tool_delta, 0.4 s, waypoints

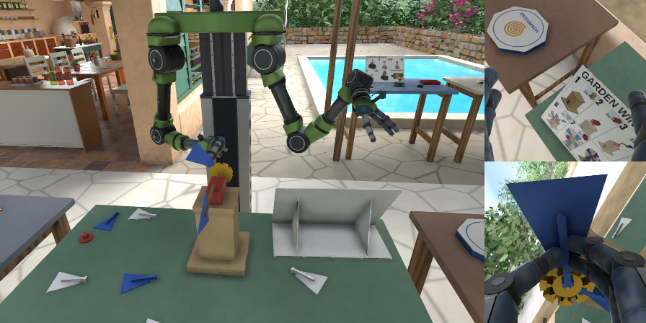R -133 479 1005, -19 3 -98, -53 84 13, 2, tips 0 -10 144, 12 9 146, -12 9 146. L 483 387 990, 44 68 -59, -76 -6 -64, 126, tips 0 75 145, 12 -74 147, -12 -74 147. Base. Camera 797, -1 44 90, 100 2 0

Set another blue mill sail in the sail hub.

R497522499499503539498t500516492i500484493m500484493 L500500500500500500500 B500500500
